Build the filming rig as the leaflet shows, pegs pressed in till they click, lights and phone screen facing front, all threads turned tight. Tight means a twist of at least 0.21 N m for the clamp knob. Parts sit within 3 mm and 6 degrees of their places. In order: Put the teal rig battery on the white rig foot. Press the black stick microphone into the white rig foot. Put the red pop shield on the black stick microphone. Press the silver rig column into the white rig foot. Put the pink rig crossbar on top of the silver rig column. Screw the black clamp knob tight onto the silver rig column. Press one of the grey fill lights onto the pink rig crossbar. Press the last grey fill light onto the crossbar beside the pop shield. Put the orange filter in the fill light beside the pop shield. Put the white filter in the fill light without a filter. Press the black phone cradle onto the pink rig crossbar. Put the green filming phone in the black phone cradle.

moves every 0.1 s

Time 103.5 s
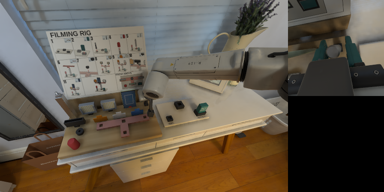C544 R503608356488583555598500521040e575525286 E504544

hold
hold
hold
hold
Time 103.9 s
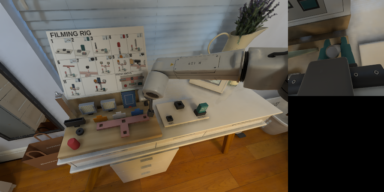C544 R503608356488583555598500521022e576525286 E504544

hold
hold
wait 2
R500493500
R501486499
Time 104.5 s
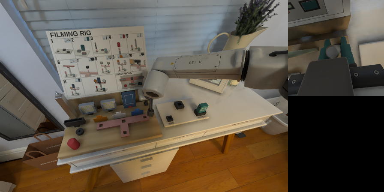C544 R503607356488583555598500521021e576525286 E504544

R503482498
R506483495
R514486488
R524490481
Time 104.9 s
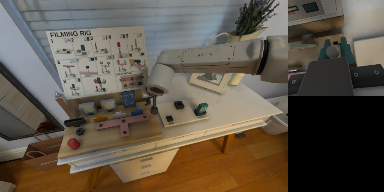C544 R508600353488583555598500521021e580519284 E504544

R533494475
R538496472
R540498470
R538500471e537494476
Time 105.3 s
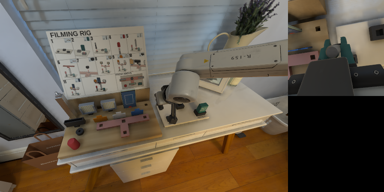C544 R523599341488582555598500521021e594514276 E504544

R532503474e532498478
R525505480e523499483
R515508488e512501491
R507510495
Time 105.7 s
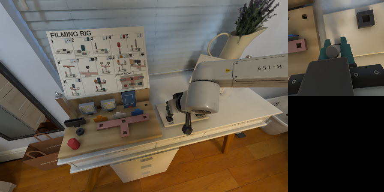C544 R532602333488583555598500521021e604514269 E504544

R502508498
hold
hold
hold
R501503501
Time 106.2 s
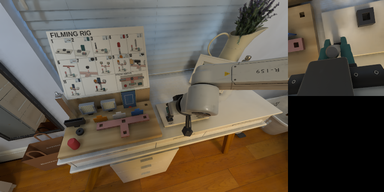C544 R532603333488583555598500521021e605515269 E504544

R501507501499500501500
R500509500
R500506500
R500504500
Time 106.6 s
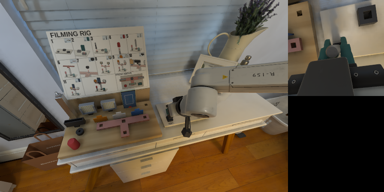C544 R533606334487583554598501521021e605517269 E504544

hold
hold
hold
R500503499
R500507500
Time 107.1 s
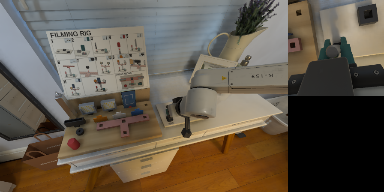C544 R533608333487583554598501521021e605518269 E504544

R500509500
R500510500
R500510500
R500510500
hold
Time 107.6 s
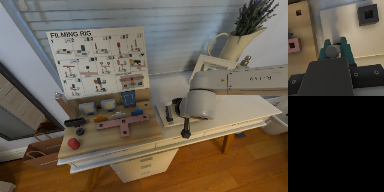C544 R532608334487582555598501522021e605519270 E504544

hold
R501503499
R501497499
R501496500
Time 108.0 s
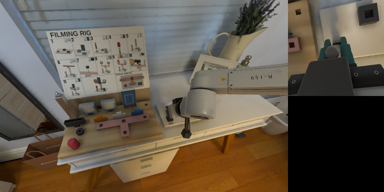C544 R533608333487583554598501522021e605518269 E504544

R500496500
hold
hold
R500499500
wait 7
R500500500500500500519
hold
hold
hold
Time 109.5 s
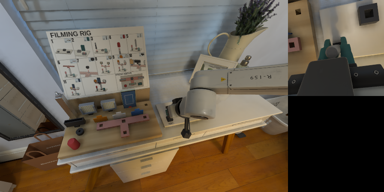C544 R532608333487583554598501522021e605518269 E504544

hold
hold
hold
hold
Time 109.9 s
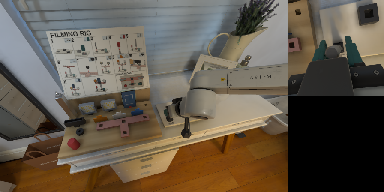C544 R533608333487583554598501522040e605518269 E504544

R500497499
R501490495
R503481491
R504476488
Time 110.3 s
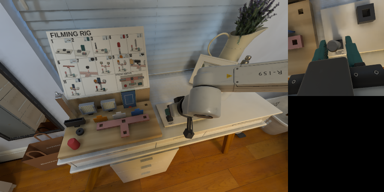C544 R533603331487583554598501522040e606515268 E504544

R503474487
R503479488500501500500
R502485491
R501492496
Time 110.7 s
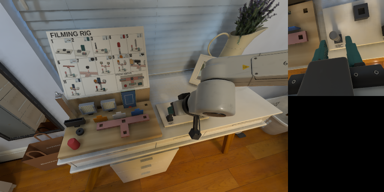C544 R534595326487583554598501521040e608508264 E504544

hold
R500500500
hold
R500498498
R501490493500499500500
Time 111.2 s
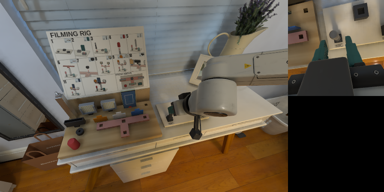C544 R534594326487583554598501521040e608507263 E504544

R501482488500498500500
R494480485500496500500
R484483483500495499500e500494498
R469488483500495499500e490501510
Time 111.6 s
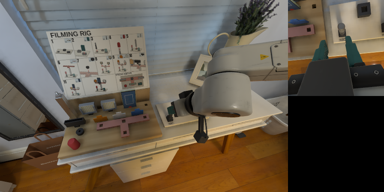C544 R530587319485583554596500526040e609502260 E504544

R457494482499495500503
R449498483499495500500
R448500484500495500504
R447503485500494500500
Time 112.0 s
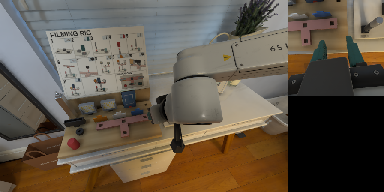C544 R512586314482583552595501533044e597503271 E504544

R448504484500494500500
R447505484500495500500
R448506485500495500500
R448506485500495500500
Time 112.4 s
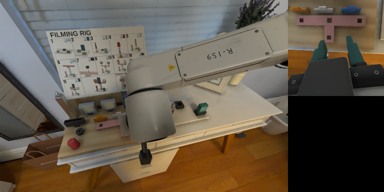C544 R489588307478584550592500540044e579506282 E504544

R448506484500494500503
R447507484500494500500
R448507485500495500500
R449507485500495500500
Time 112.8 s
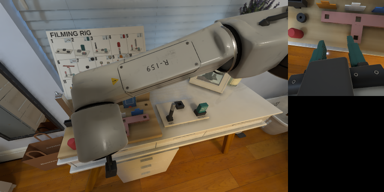C544 R464591300474584548588500548047e558511288 E504544

R449507485500494500500
R449507485501494500500
R450508485501495500500
R455508487501495501500
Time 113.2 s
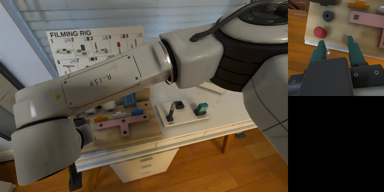C544 R443595294470583546584500555047e537516290 E504544

R461508490500495501500
R473508495500496500500
R483507499500497500500
R493504501
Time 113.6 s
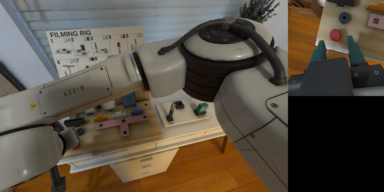C544 R433598293468583545581500559047e526520288 E504544

hold
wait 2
R500501501
R498507503
R495514506501500500500
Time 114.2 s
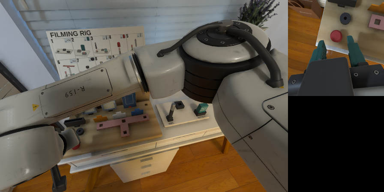C544 R432599293467583545581500559047e526521288 E504544

R493519509
R493521510
R493518509
R495514507
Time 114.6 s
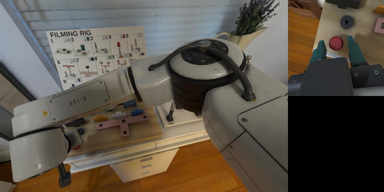C544 R429608297467583545581499559047e523527288 E504544

R497508504
hold
hold
R500499500500500501472
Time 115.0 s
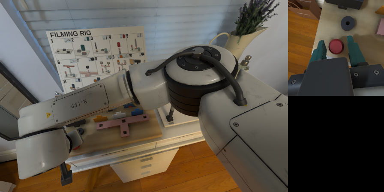C544 R429610298467583545581500559047e522528288 E504544

hold
R501499500500500500500
hold
hold
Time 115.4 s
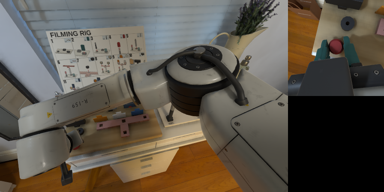C544 R429610299467583545581500559032e523528288 E504544

R500500500
hold
hold
R500495500
R500489500
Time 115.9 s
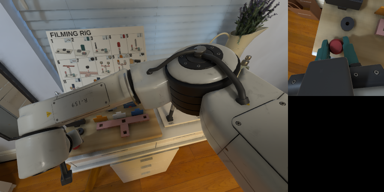C544 R429609299467583545581500559031e523528288 E504544

R504485501500501500500e505493501
R511485504500502500500e513494503
R524485508500504500500e521489504
R535486512500505500500e530486505
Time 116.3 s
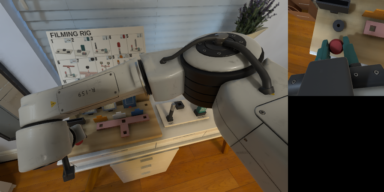C544 R434603300468583546583500556031e528524289 E504544

R544487514500506500500
R548485516500506500500
R550486517500506500500
R550486517500506500500
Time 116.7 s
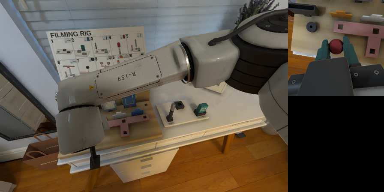C544 R456597308472582549588500548031e546518290 E504544

R550487517500506500500
R550487517500506499500
R551487517500506499500
R551487516500506500500
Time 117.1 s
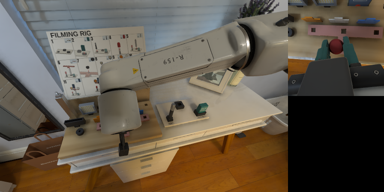C544 R478591314477583552591500541031e565511287 E504544

R550487516500506500500
R550487517500506500500e543490483
R550487517500507500500e542491481
R550487517499507500500
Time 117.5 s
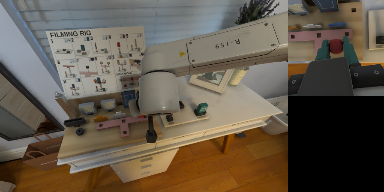C544 R496586320481583553594500533031e583506280 E504544

R549487516500506500500
R549488516500506500500
R548489515500506500500
R545489516500506500500
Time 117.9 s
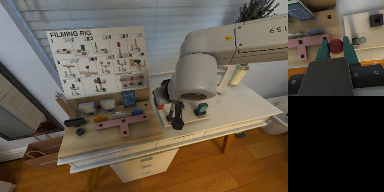C544 R519580328487583555597500523031e598502270 E504544

R542491514500506500500e529509481
R536495512500506500500e526516485
R525502508500504500500
R512506504501502499500
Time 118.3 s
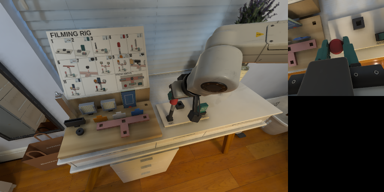C544 R532580332490583555599500517031e608505263 E504544

R504506502
R500502500500501500500
hold
hold
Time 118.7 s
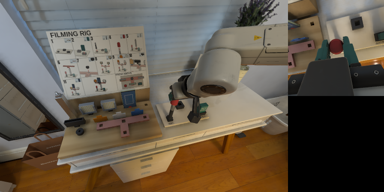C544 R533581332491583556599500516031e608506263 E504544

R500505500
R501509500
R501510500
R500508500
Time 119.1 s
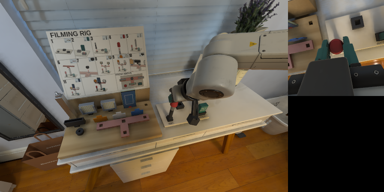C544 R533584332491583556599500516031e608508264 E504544

R499505500
hold
hold
R501505499
R500511499
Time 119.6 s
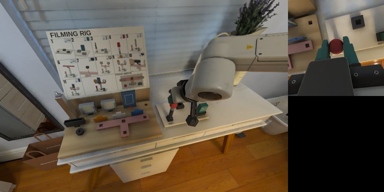C544 R533586332491583556599500516031e608509265 E504544

R500514500
R500514500
R500513500
R500511500
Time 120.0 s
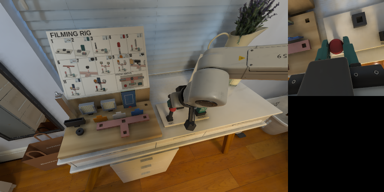C544 R533592332491583556599500516031e607513266 E504544

R500506499
R500502499
R500502499499500500500
hold
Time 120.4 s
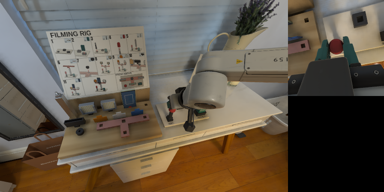C544 R533593332491582556599500516031e607514266 E504544

hold
R500500500500500500500
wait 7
R500500500500500500515
hold
hold
